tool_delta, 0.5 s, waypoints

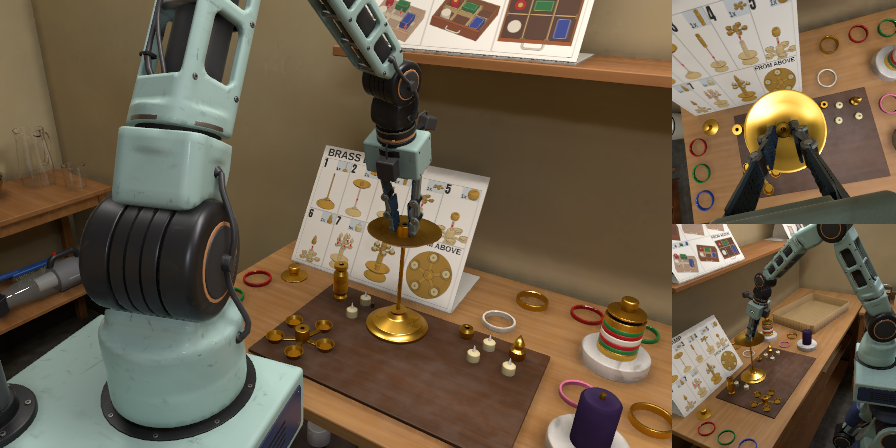R 133 385 883, 17 94 29, 86 0 -50, 25. Base. Camera 624, 1 41 91, 100 -2 0

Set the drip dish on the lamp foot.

R472499581501501500489 B500500500
